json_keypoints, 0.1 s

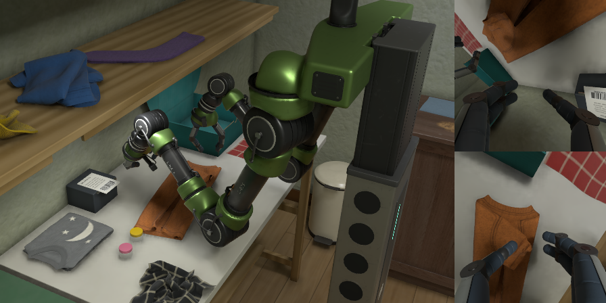R 500 -228 111, -14 -7 -99, -87 -48 15, 40, tips 0 -29 145, 12 28 147, -12 28 147. L 606 5 151, 29 -65 -70, 52 72 -46, 40, tips 0 29 146, 12 -28 147, -12 -28 147. Base. Camera -301 1229 1040, 39 -78 -49, -89 -46 3
{"right": {"points": [516.0, -218.8, 229.9, 525.8, -213.2, 106.7, 473.8, -241.8, 115.9], "thumb": [0.0, -29.3, 145.4], "index": [11.5, 27.8, 146.6], "middle": [-11.5, 28.0, 146.6]}, "left": {"points": [571.4, 83.5, 235.2, 621.3, 26.5, 137.4, 590.1, -16.5, 164.8], "thumb": [0.0, 29.1, 145.7], "index": [11.5, -27.9, 146.9], "middle": [-11.5, -27.6, 147.0]}, "base": [0.0, 0.0, 0.000]}

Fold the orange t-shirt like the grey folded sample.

{"right": {"points": [514.2, -223.8, 228.0, 523.6, -217.8, 104.9, 473.0, -248.3, 114.1], "thumb": [0.0, -29.0, 145.3], "index": [11.5, 27.6, 146.5], "middle": [-11.5, 28.3, 146.6]}, "left": {"points": [574.3, 75.2, 234.9, 633.1, 13.3, 145.5, 608.9, -29.6, 179.3], "thumb": [0.0, 28.9, 145.7], "index": [11.5, -28.2, 146.8], "middle": [-11.5, -27.4, 147.0]}, "base": [0.2, 0.0, 0.000]}
